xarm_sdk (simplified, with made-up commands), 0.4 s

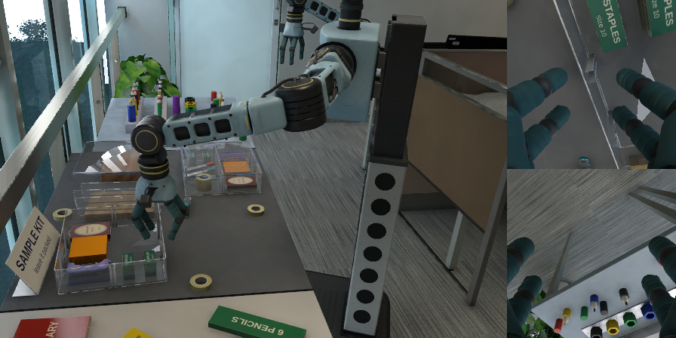R 271 -388 1061, 0 0 -100, 17 98 0, 90, tips 19 -53 131, 19 53 131, -19 53 131, -19 -53 131. L 369 592 874, -5 -1 -100, 98 17 -5, 38, tips 19 27 131, 19 -27 131, -19 -27 131, -19 27 131. Base. Camera -33 1424 1451, 21 -88 -42, -97 -25 4
right.set_servo_cartesian([270.8, -387.9, 1061.4, -179.9, -0.3, 170.0])
right.set_gripper_position(687)
right.move_thumb(18.6, -53.1, 131.1)
right.move_index(18.6, 53.4, 131.0)
right.move_middle(-18.6, 53.4, 131.2)
right.move_ring(-18.6, -53.3, 131.3)
left.set_servo_cartesian([368.7, 591.6, 873.7, -177.0, -0.2, 100.0])
left.set_gripper_position(288)
left.move_thumb(18.6, 27.2, 131.0)
left.move_index(18.6, -26.9, 131.1)
left.move_middle(-18.6, -26.9, 131.2)
left.move_ring(-18.6, 26.8, 131.3)
base.move(0.0, 0.0, 0.0)

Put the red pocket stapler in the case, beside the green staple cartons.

right.set_servo_cartesian([271.0, -387.7, 1061.4, -180.0, -0.3, 170.0])
right.move_thumb(18.6, -53.3, 131.0)
right.move_middle(-18.6, 53.3, 131.2)
right.move_ring(-18.6, -54.0, 131.2)
left.set_servo_cartesian([365.7, 591.4, 823.2, -176.8, -0.1, 99.3])
left.set_gripper_position(287)
left.move_thumb(18.6, 27.1, 130.9)
left.move_index(18.6, -26.6, 130.9)
left.move_middle(-18.6, -26.8, 131.0)
left.move_ring(-18.6, 26.6, 131.2)
base.move(0.1, 0.1, 0.0)
